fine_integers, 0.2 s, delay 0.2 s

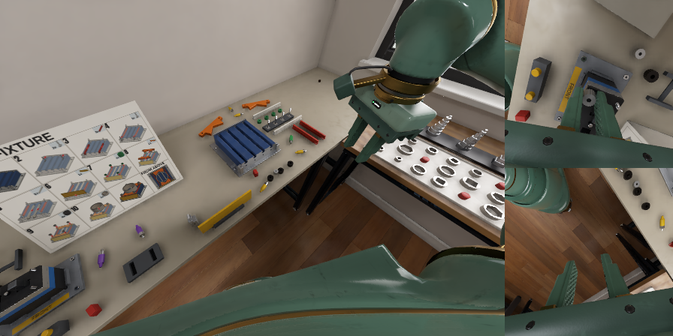R 308 -290 297, 0 -1 -100, 100 -3 0, 34. L 226 540 99, -1 0 -100, 82 57 -1, 17. Base. Camera 126 -18 552, 59 -15 -80, -25 -97 0
30836,-28973,29713,22474,21868,-20,3379,22590,53981,9918,-14461,-27808,97,1713,0,0,0

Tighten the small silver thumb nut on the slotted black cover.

30835,-28970,29691,22477,21868,-28,3379,22574,54020,9987,-6779,-30620,112,3213,-1,2,1
